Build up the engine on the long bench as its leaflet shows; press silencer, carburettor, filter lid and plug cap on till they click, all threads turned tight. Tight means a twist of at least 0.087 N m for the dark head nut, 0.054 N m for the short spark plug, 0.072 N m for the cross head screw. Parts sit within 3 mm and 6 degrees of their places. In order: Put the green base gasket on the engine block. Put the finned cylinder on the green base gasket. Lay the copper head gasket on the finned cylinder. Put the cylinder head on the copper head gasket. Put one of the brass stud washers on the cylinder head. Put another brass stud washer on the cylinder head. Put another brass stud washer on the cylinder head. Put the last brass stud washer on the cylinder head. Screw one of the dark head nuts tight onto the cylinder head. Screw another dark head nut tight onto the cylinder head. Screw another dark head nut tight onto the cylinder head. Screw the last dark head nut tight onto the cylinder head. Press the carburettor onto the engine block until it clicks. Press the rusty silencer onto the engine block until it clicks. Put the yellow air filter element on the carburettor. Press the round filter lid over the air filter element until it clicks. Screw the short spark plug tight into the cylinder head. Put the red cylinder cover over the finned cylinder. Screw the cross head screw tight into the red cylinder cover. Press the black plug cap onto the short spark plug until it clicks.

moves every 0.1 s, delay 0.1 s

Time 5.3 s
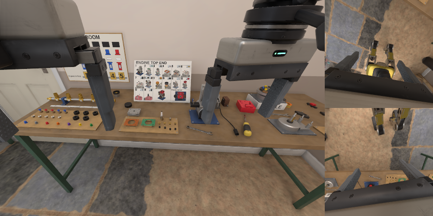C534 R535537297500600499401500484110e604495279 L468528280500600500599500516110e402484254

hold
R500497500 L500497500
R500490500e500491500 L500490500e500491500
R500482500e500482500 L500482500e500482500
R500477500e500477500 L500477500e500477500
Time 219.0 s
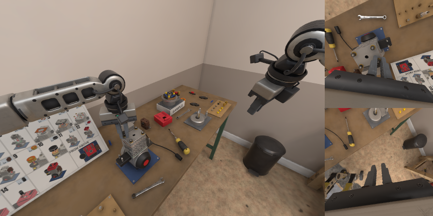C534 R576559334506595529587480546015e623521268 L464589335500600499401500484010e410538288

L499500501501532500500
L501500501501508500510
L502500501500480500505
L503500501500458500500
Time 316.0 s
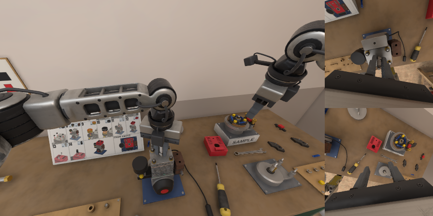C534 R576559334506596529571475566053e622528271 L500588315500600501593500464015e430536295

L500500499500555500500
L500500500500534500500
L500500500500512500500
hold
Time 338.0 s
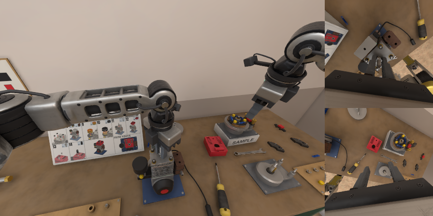C534 R576560334506596529570475566053e622528271 L500589315500600500565500424017e430537295

hold
L501500499500501500510
L501500499500501500507
L500500500
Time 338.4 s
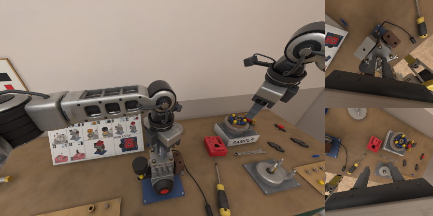C534 R576560334506596529570475566053e622528271 L500589315500600500563500422024e431537295

hold
hold
hold
R499508503 L500494500
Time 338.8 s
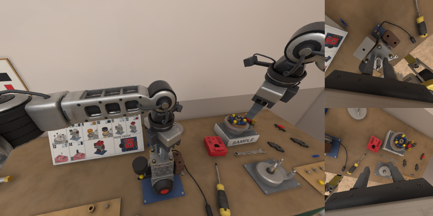C534 R576560334506596529570475566053e622528271 L500589315500600500562500422023e431537295

R497519506500502501500 L500487500
R495535509499508503500 L500478500
R494548511499515506500 L499471500
R493556512498522509500 L494471500
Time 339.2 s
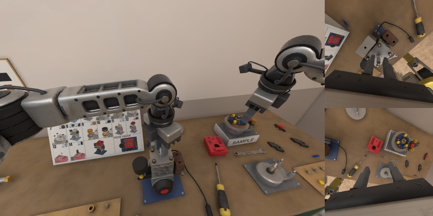C534 R575568337506596528574477563053e622530272 L500584315500600500562500422023e431534295

R493559512498527511500 L485475499500499500500
R493560512498528511500 L466479497501493500500
R494559511497527510511 L448482496502486501500
R494555510497523508500 L439485495504480502500
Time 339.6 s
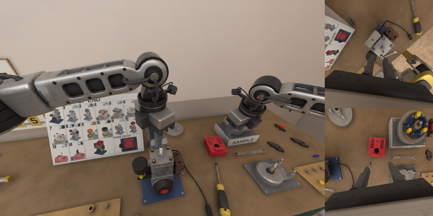C534 R572593342502597523594491531053e620536276 L492573314500600501566501425023e424528293

R495549509498517506500e490510515 L436488495505476502500
R498536506499510503500e493506510 L435491495506472502500
R499521505 L434493495507469501500
R499510502 L434493495508468501500
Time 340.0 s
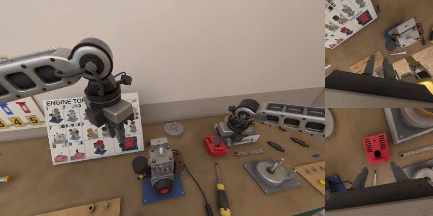C534 R570614346499598519600500506064e616540282 L465567312496600508587507452023e401526281

L435494495508468500500e460497455
R500500500 L435494495508468499500e464500452
L435494495509469499500e468505450
L435495495508472498500e474507450
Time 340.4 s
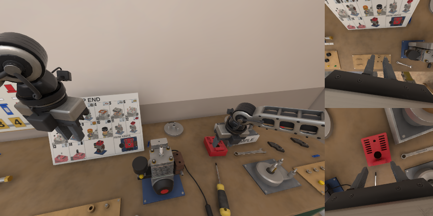C534 R570617346499598520600500505064e615541283 L436564310491598518600510499023e383526262

L436494496508476498500
L439493495506481498500
L445493495504487499500
L460494496502493500500
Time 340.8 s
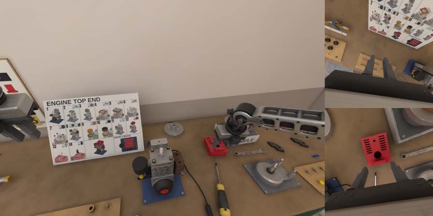C534 R570617346499598520600500506064e615541283 L409562308486596524593504536023e373529240

L476495497
L489497499
hold
hold
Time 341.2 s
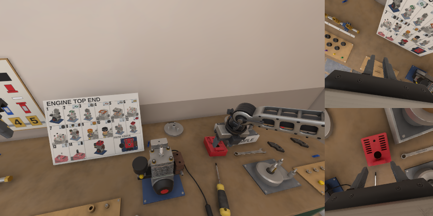C534 R570617346499598520600500505064e615541283 L396560306485596525591503542023e372530233

hold
hold
R500504501
R500510501
R500518502
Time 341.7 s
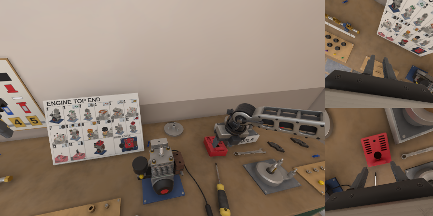C534 R570618346499598520600500506064e615541283 L396560306485596525591503542023e372530233

R501521504501500500500
R501517503
R500509502
hold
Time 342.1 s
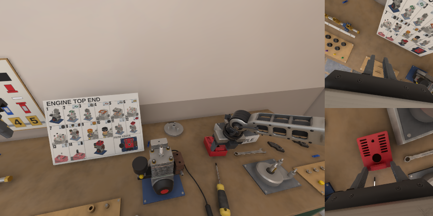C534 R570625347499598520600500506064e614544285 L397560306485596525591503542023e372530233

R500501500
R500500500500500500469
hold
hold
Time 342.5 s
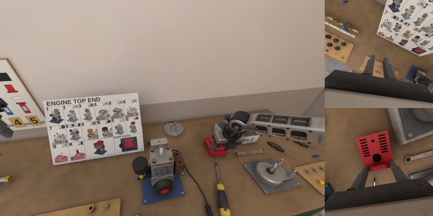C534 R570626348499598520600500506047e613544285 L397560306485596525591503542023e372530233

hold
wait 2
R500495500
R499489499
R494478496
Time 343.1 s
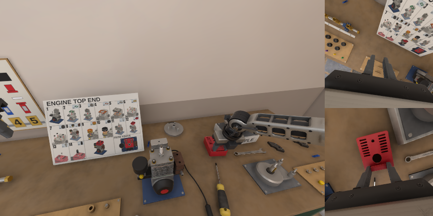C534 R570625348499598520600500506043e613544285 L397560306485596525591503542023e372530233

R487469492
R477462488500499500500
R470460484
R466459481500498500500
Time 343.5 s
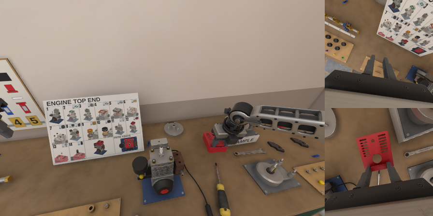C534 R564613344499598520600500506043e615541284 L397560306485596525591503542023e372530233

R464461480500497500500
R463462480500497500500
R463463479499497500500e487485516 Le500500499
R462464479499497500500
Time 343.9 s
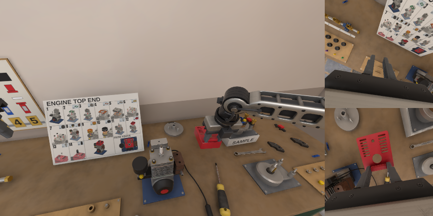C534 R549595336498598521600500510043e612536288 L397560306485596525591503542023e372530233

R461465479500497500500
R460466478500497500500
R460467478500497500500
R459468477500497501500
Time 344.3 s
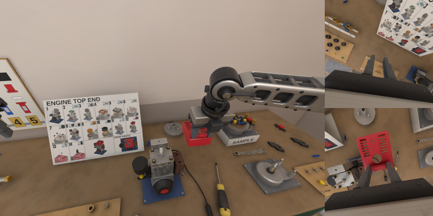C534 R532580327498598521599499514043e603529296 L397559306485596525591503542023e372530233

R458470477e465477519
R458473476500498500500
R458477477500498500500
R463486480
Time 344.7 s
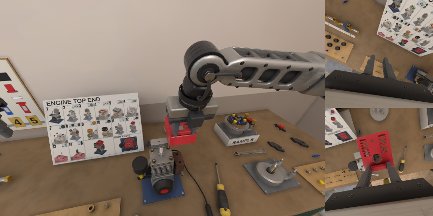C534 R514567316497598521598500517043e588520305 L397559306485596525591503542023e372530233

R471497484
R482506490500499501500
R492510496
R498507499
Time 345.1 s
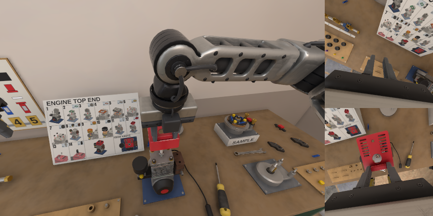C534 R502564309496598521598500519043e575517309 L397559306485596525591503542023e372530233

hold
R500501500
hold
hold
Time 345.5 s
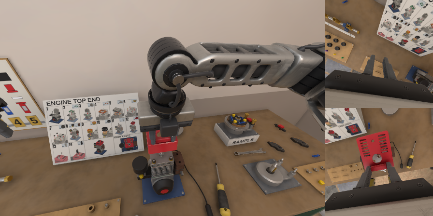C534 R501566309496598520598500519043e574518309 L397559306485596525591503542023e372530233

R500504500
R500509500
R500515499500500499500
R500518499
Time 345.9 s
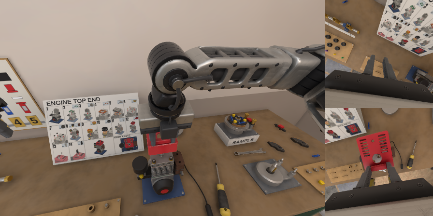C534 R501568309496598520598500519043e574519310 L397559306485596525591503542023e372530233

R500518499
R500516500
R500514500
R500513500
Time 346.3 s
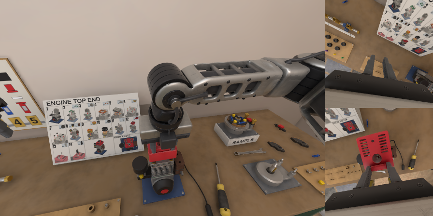C534 R501576309497598520598499519043e574523310 L397559306485596525591503542023e372530233

R499517500
R500522500
R500517500
R500509500
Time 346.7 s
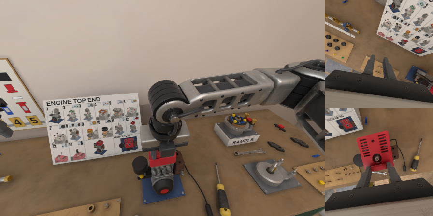C534 R501583309497598520598499519043e574527311 L397559306485596525591503542023e372530233

R500504500
hold
hold
R500500500500500500500
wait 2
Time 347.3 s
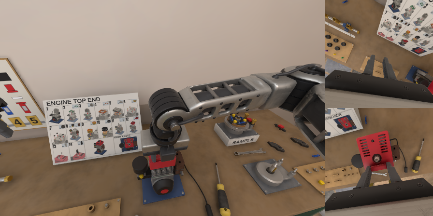C534 R501586309496598521598500519043e574528311 L397559306485596525591503542023e372530233

hold
R500500500500500500511
hold
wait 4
R500496499 L489498499500498500500
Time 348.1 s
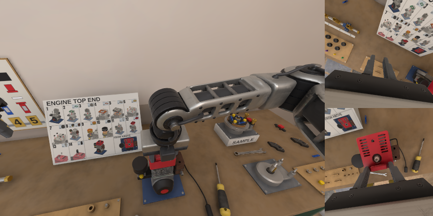C534 R501586309496598521598500519054e574528311 L397559306485596525591503542023e372530233

R500491497 L476496497501494499500
R497485495500500499500 L457499494501484498500
R493482493499497499500 L442502492502475497500
R480488491499485496500 L436505492502471498500
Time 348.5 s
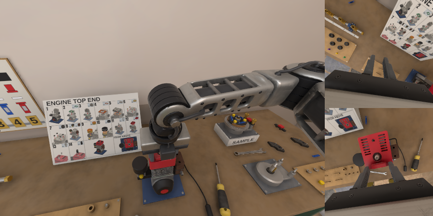C534 R500582308497598521598499519054e573526311 L386558305484596524585502552023e371531229

R469498489499471493500 L440505492502473498500
R464506488499459492500 L455502494502482499500
R467511490499452491500 L472498496501492500500
R471513492499450491500 L488497498
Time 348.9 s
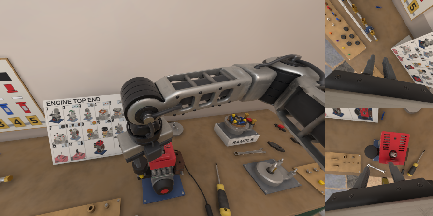C534 R489580303497598518583492555054e560525313 L362560302479596520561497579023e371532223

R474514492498450492500 L497499500
R476514493498449492500
R477515494499449493466
R478516494498449493500 L500500500
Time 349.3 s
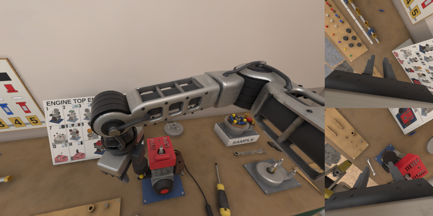C534 R477586300498599514521487597054e547528313 L359560301478596520560497580023e371532223

R480516494498449494500
R481516494498449495500
R481517494498449495500
R481518495498448495500
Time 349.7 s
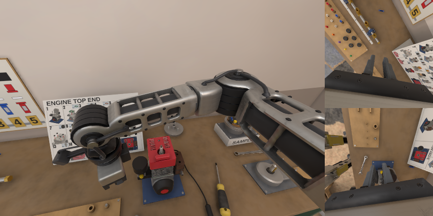C534 R468593297499600509447491584020e538532312 L359560301478596520560497580023e371532223

R482520495498448496500
R483522495498449497500
R483523496498449497500
R484526496498449497500
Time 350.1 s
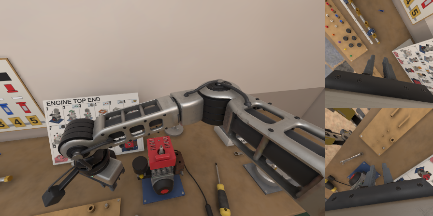C534 R460602295499600505403498524020e530536309 L359560301478596520560497580023e371532223

R484530496497449498500
R486535496497453499500
R490537497498460500500
R494530498499476500500
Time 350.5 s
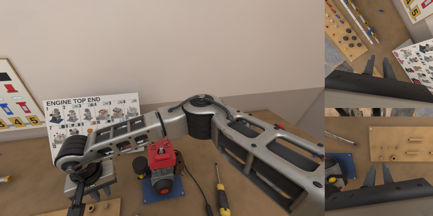C534 R454615293500600501412501452020e523544306 L359560301478596520560497580023e371532223

R497520499
R499510500
hold
hold
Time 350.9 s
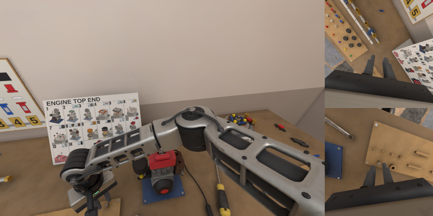C534 R452625293501600500424500435020e520549304 L359560301478596520560497580023e371532223

hold
R500503500
R500507501
R500512501
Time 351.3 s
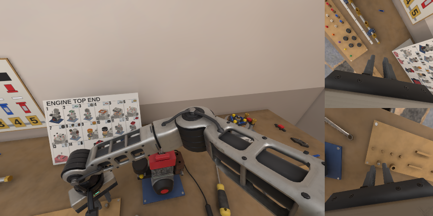C534 R452626293500600500424500435020e520549304 L359560301478596520560497580023e371532223

R500515501
R500512501501499501500
R500507500
R500502500500500500500
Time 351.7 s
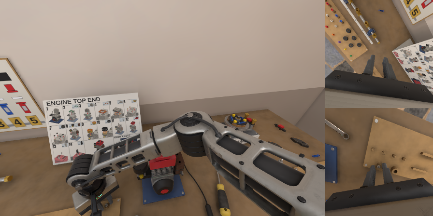C534 R452631293500600500425500434020e520552303 L359560301478596520560497580023e371532223

hold
hold
R500500500
R500500500500500500480
hold
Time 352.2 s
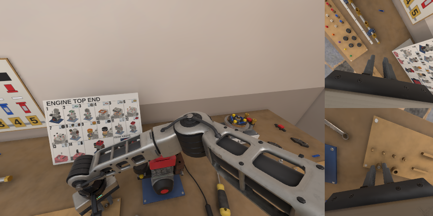C534 R452631293500600500425500434020e520553302 L359560301478596520560497580023e371532223

hold
hold
hold
hold
R500495500
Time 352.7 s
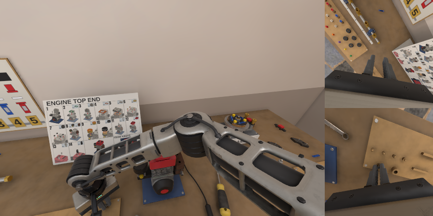C534 R452631293500600500425500434008e520553302 L359560301478596520560497580023e371532223

R500487500
R501474501
R503462502500499500500
R508451505500496500500
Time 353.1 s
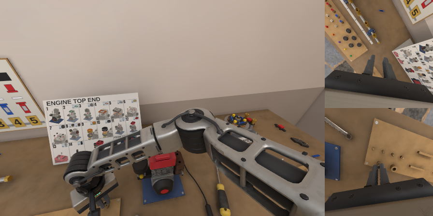C534 R452625293500600500425500434008e521549304 L359560301478596520560497580023e371532223

R512446508500494500500
R518447513500493499500
R523450517500491499500
R529454521499490499500
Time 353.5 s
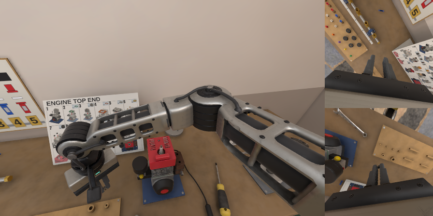C534 R457603297499600501430500429008e528536309 L359560301478596520560497580023e371532223

R533459524499490499500
R537465527500491499500
R541471529500491499500
R544477531500491500500
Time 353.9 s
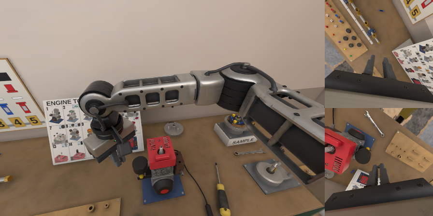C534 R471585307500600500441500419008e543527312 L359560301478596520560497580023e371532223

R545484533500492500500
R543493531500494499500
R538501528500496499500
R527507519
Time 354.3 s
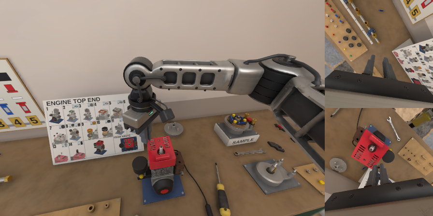C534 R490577321500600500451500413008e562525313 L359560301478596520560497580023e371532223

R514510510
R505508504
hold
hold
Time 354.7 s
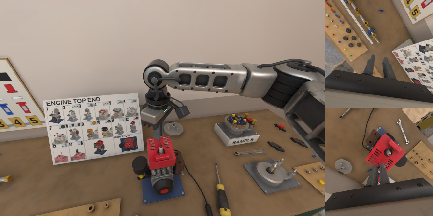C534 R498581326500600500453500412008e569527312 L359560301478596520560497580023e371532223

hold
R499503500
R498507500
R499508500
R500508501
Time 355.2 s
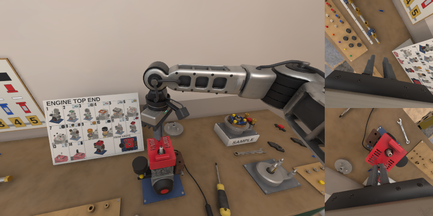C534 R498582326500600500453500412008e568528312 L359560301478596520560497580023e371532223

R500507500
R500505500
hold
hold
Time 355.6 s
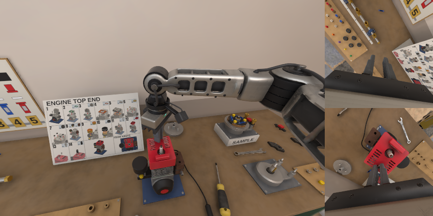C534 R497585326500600500452500412008e568529312 L359560301478596520560497580023e371532223

hold
R500501500
hold
hold
R499500499500503501500
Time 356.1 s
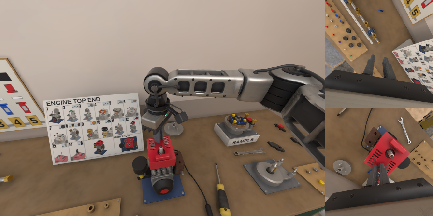C534 R498585327500600500452500412007e568529312 L359560301478596520560497580023e371532223

R499500499500524501500
R499500499500546500500
R499500499500556500500e498496500
R499500499500558501500
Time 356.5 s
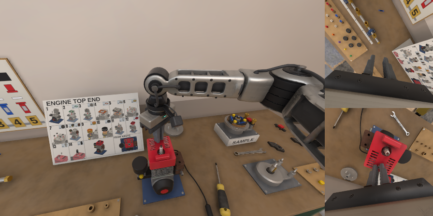C534 R498585327500600500425500433007e568529312 L359560301478596520560497580023e371532223

R499500499500558501500
R499500499500558501500e498496500
R499500499500558501500
R498500499499558501500
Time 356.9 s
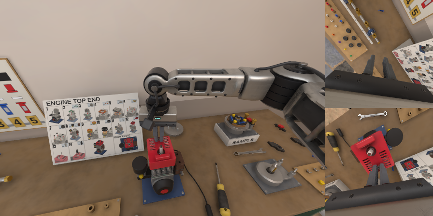C534 R498585327500600501401500514007e568527312 L359559301478596520560497580023e371532223

R498500499499558501500
R498500499500558501500
R498500500500559501500e500493499
R498500500500559501500
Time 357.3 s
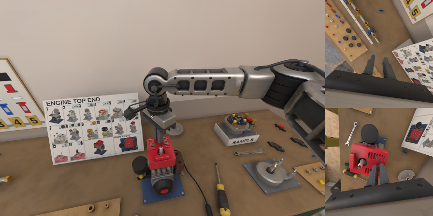C534 R498585327501600500446500584007e568527312 L359560301478596520560497580023e371532223

R498500500500558501500
R498500500500558501500
R498500500500558501500
R498500500500559500500
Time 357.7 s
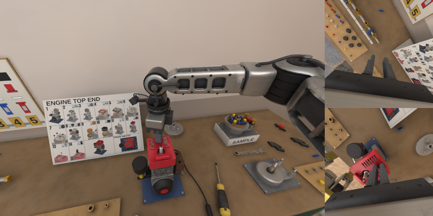C534 R498585327500600500530500595007e568524312 L359559301478596520560497580023e371532223

R498500500501559500500
R498500500501558501500
R499500500500558501500e500493499
R499500500500558501500
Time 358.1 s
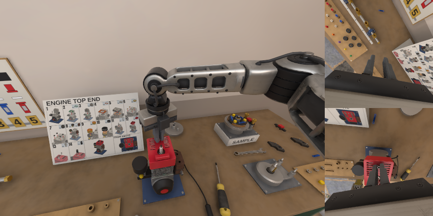C534 R498585326501600500592500539007e568523312 L359559301478596520560497580023e371532223

R499500500500558500500
R499500500500558500500
R499500500500558501500
R499500500500558501500
